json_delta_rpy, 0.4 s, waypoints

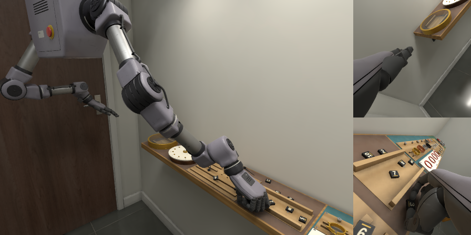R 159 -734 -4, 1 -5 -100, -6 -100 4, 9, tips 15 29 109, 22 60 110, 5 44 75, -11 40 66, -27 38 59. L 241 239 108, 0 0 -100, -82 57 -1, 29, tips 56 -104 75, 30 -143 96, 5 -153 102, -20 -145 97, -44 -123 85. Base. Camera -418 -856 466, 77 58 -28, 60 -80 0

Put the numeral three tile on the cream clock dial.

{"right": {"position": {"x": -0.2, "y": 0.0, "z": -1.0}, "grip": 0.00, "thumb": {"thumb_x": 1.1, "thumb_y": 6.4, "thumb_z": -2.8}, "index": {"index_x": 0.0, "index_y": -6.4, "index_z": -3.9}, "middle": {"middle_x": 0.0, "middle_y": 0.0, "middle_z": -3.0}, "ring": {"ring_x": 0.0, "ring_y": 0.0, "ring_z": -3.0}, "little": {"little_x": 0.0, "little_y": 0.0, "little_z": -3.0}}, "left": {"position": {"x": 0.0, "y": 0.1, "z": 0.0}, "grip": 0.30, "thumb": {"thumb_x": -0.1, "thumb_y": -0.1, "thumb_z": 0.0}, "index": {"index_x": -0.2, "index_y": 0.1, "index_z": 0.1}, "middle": {"middle_x": 0.0, "middle_y": 0.5, "middle_z": 0.5}, "ring": {"ring_x": 0.0, "ring_y": 0.1, "ring_z": 0.1}, "little": {"little_x": 0.2, "little_y": -0.3, "little_z": 0.2}}}
